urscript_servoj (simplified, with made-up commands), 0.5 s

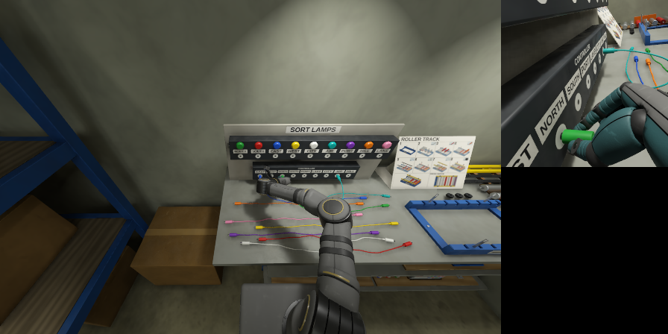R joints 28 84 66 80 39 -85 -1, 669 -19 88, 81 -7 -58, -8 -100 0, 2, tips 10 29 103, 13 49 106, 5 38 52. Torso joints 582. Base. Head 0 42. Camera 21 158 741, 75 0 -66, 0 -100 0
servoj([0.4930, 1.4624, 1.1552, 1.4030, 0.6786, -1.4865, -0.0152])
rq_move(250)
set_thumb([0.010, 0.029, 0.103])
set_index([0.013, 0.049, 0.106])
set_middle([0.005, 0.038, 0.052])
set_torso([0.582])
set_base([0.000, 0.000, 0.0000])
set_head([0.0013, 0.7250])

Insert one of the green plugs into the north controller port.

servoj([0.4649, 1.4748, 1.1546, 1.3532, 0.6786, -1.4791, -0.0226])
rq_move(255)
set_thumb([0.017, 0.062, 0.084])
set_index([0.021, 0.013, 0.082])
set_base([0.000, 0.000, 0.0003])
